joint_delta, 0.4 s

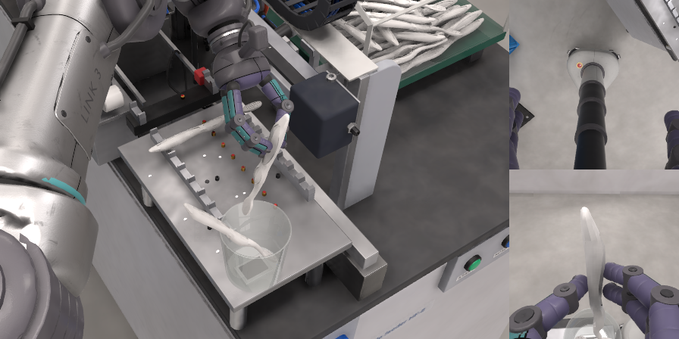R joints 106 -6 -14 57 -22 -96 -136, 330 -286 1140, -66 -54 -52, -69 72 12, 7, tips 0 -8 96, 8 10 97, -8 10 97. L joints 130 11 72 81 130 89 -27, 326 17 1295, 0 0 -100, 0 -100 0, 83, tips 0 50 96, 8 -49 97, -8 -49 97. Torso joints 524. Camera -145 -352 1657, 64 11 -76, 20 -98 3

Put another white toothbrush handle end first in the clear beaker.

R499498494520479507481493t500514493i500489496m500487495
